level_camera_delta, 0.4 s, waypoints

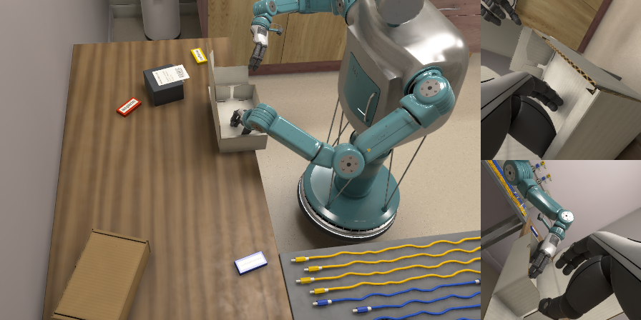R 103 1037 1239, -32 79 -53, 7 -53 -84, 51, tips 15 14 124, 21 80 125, 4 80 125. L 56 1142 1011, -35 93 -2, 11 2 -99, 69, tips 13 -4 125, 19 -88 125, 4 -88 125. Base. Camera 1940, 5 79 62, 100 -6 0

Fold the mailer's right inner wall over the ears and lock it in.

R535553527481524526499t500501500i500499500m500500500 L499519496498500498498t501498500i502501501m500500500 B500500500
